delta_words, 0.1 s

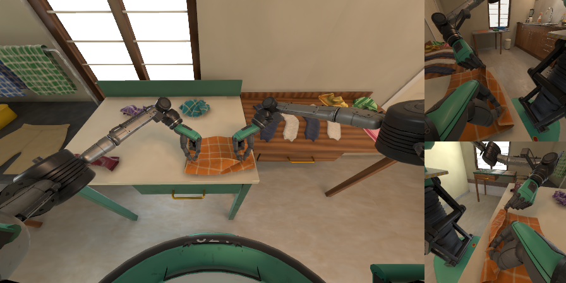R 118 476 310, 1 83 -56, -100 1 0, 0, tips 15 39 122, 17 54 124, 6 45 63, -10 43 56, -22 42 51. L -81 473 308, 0 82 -57, -100 0 0, 0, tips 15 -41 123, 16 -56 124, 6 -45 64, -10 -43 57, -22 -42 51. Base. Head 0 48. Camera 1392, 0 77 64, 100 0 0

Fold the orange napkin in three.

R right 3 down 9 away 15 tipnear 3t501511496i502490496m500500500r500500500l501500500 L right 2 down 9 away 16 tipnear 2t501497499i501502499m500500500r500500500l501500500 B500500500
